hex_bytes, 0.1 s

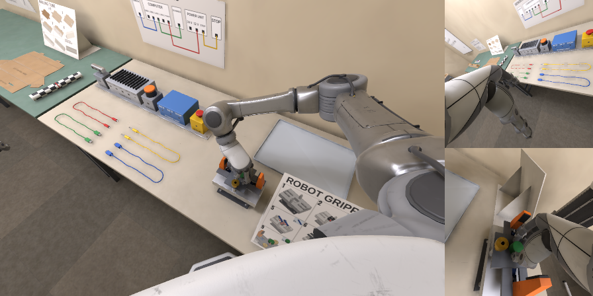R 67 607 326, 3 100 -4, 56 -6 -82, 21, tips 16 33 134, 26 70 135, 4 69 135, -11 46 60. L -506 361 205, 0 100 0, 30 0 -95, 104, tips 9 10 133, 25 -112 135, 6 -113 135, -11 -113 131. Base. Camera 733, 0 81 59, 100 0 0

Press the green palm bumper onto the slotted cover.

7FC805806800800800CCE7F97BF80D8068218067FA820807800800800800800800800800800000800800800800800800800800800800800800800800800
